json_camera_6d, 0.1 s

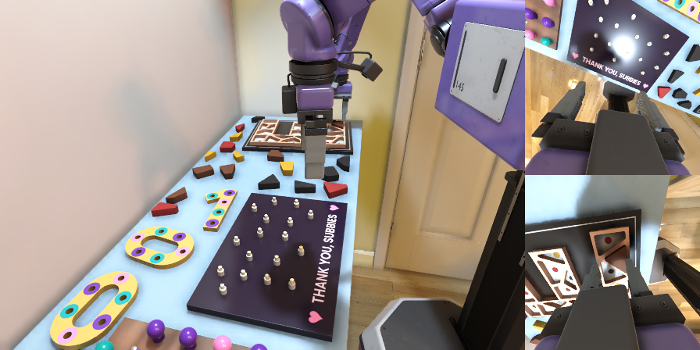R 267 -212 1192, 5 87 49, 99 3 -15, 47. L 81 -32 540, 6 87 49, 5 -49 87, 94. Base. Camera 473, -6 -87 -49
{"right": {"position": [0.267, -0.212, 1.192], "rotation": [0.149, -0.494, 0.857, 0.988, 0.030, -0.155], "gripper": 0.047}, "left": {"position": [0.081, -0.032, 0.540], "rotation": [-0.997, 0.026, 0.069, 0.047, -0.489, 0.871], "gripper": 0.094}, "base": [0.000, 0.000, 0.000]}

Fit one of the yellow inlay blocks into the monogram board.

{"right": {"position": [0.210, -0.209, 1.160], "rotation": [-0.206, -0.470, 0.858, 0.977, -0.152, 0.152], "gripper": 0.047}, "left": {"position": [0.081, -0.031, 0.540], "rotation": [-0.997, 0.027, 0.069, 0.047, -0.490, 0.870], "gripper": 0.094}, "base": [0.000, 0.000, 0.000]}
